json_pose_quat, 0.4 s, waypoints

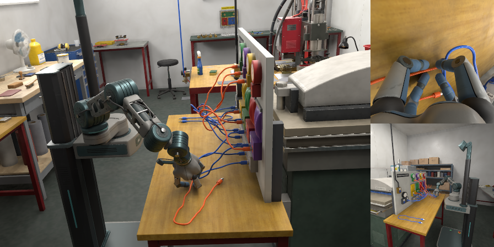R 430 -288 825, 10 52 -85, 81 46 37, 27, tips 0 -23 157, 23 0 157, 0 23 157, -22 0 157. Base. Camera 523 -1462 1522, -8 93 -36, 100 6 -7
{"arm": {"position": [0.430, -0.288, 0.825], "rotation": [0.082, -0.449, -0.850, -0.263], "gripper": 0.027, "thumb": [0.000, -0.023, 0.157], "index": [0.023, 0.000, 0.157], "middle": [0.000, 0.023, 0.157], "ring": [-0.022, 0.000, 0.157]}, "base": [0.000, 0.000, 0.000]}

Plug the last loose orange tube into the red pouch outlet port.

{"arm": {"position": [0.431, -0.286, 0.824], "rotation": [0.083, -0.449, -0.850, -0.263], "gripper": 0.018, "thumb": [0.000, -0.019, 0.157], "index": [0.018, 0.000, 0.157], "middle": [0.000, 0.018, 0.157], "ring": [-0.018, 0.000, 0.157]}}
